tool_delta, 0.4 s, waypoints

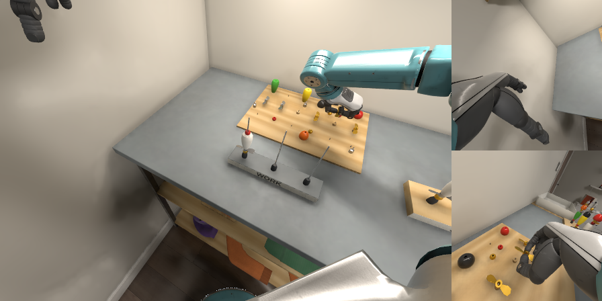R 364 407 488, 19 93 33, 92 -5 -40, 1, tips 18 34 106, 19 56 108, 6 44 70. L -223 75 288, -14 99 -2, 27 2 -96, 96, tips 15 12 123, 21 -106 124, 4 -106 125. Base. Head -19 50. Camera 1320, 0 77 64, 100 0 0

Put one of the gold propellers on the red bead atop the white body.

R488461443512501470499t500505498i501493497m500500496 L500500500 B500500500 E501500
